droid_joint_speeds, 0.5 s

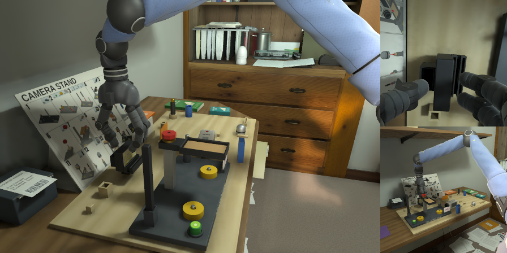R joints -21 135 2 93 -61 41 -18, 678 -683 121, -2 2 -100, -67 75 3, 40, tips 0 -32 177, 15 31 178, -15 30 178. Torso joints 412. Base. Camera 913 -4 461, -51 -77 -39, -83 56 0

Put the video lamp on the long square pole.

[-0.02, -0.03, 0.00, 0.02, 0.03, -0.04, 0.02, 0.74, 0.000, 0.000, 0.000, 0.000, 0.000, 0.000, 0.000, 0.000, 0.000, 0.000, 0.000, 0.000, 0.000]
